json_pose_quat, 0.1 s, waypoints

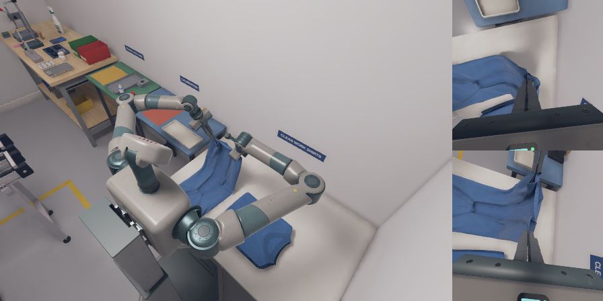R 578 21 266, 30 35 -89, 95 -7 30, 4. L 593 226 266, 25 -34 -90, 95 -7 29, 3. Base. Camera -131 -508 1276, 51 44 -74, 66 -76 0
{"right": {"position": [0.578, 0.021, 0.266], "rotation": [0.017, -0.693, -0.681, -0.236], "gripper": 0.004}, "left": {"position": [0.593, 0.226, 0.266], "rotation": [0.217, 0.731, 0.647, -0.020], "gripper": 0.003}, "base": [0.000, 0.000, 0.000]}

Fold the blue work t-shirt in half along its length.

{"right": {"position": [0.579, 0.021, 0.265], "rotation": [0.021, -0.694, -0.681, -0.233], "gripper": 0.006}, "left": {"position": [0.594, 0.227, 0.265], "gripper": 0.006}, "base": [-0.009, 0.001, 0.000]}
